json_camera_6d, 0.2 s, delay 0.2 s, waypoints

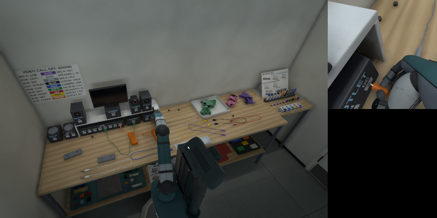R -114 114 1768, -67 28 69, 74 16 66, 1, tips 18 35 106, 19 55 108, 7 45 62. Base. Camera 1282, 3 -75 -66
{"arm": {"position": [-0.114, 0.114, 1.768], "rotation": [-0.072, -0.946, 0.316, 0.737, 0.163, 0.656], "gripper": 0.001, "thumb": [0.018, 0.035, 0.106], "index": [0.019, 0.055, 0.108], "middle": [0.007, 0.045, 0.062]}, "base": [0.000, 0.000, 0.000]}

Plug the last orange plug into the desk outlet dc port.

{"arm": {"position": [-0.112, 0.111, 1.768], "rotation": [-0.068, -0.947, 0.313, 0.737, 0.164, 0.655], "gripper": 0.000, "thumb": [0.019, 0.044, 0.102], "index": [0.021, 0.046, 0.103], "middle": [0.007, 0.045, 0.063]}, "base": [0.000, 0.000, 0.000]}
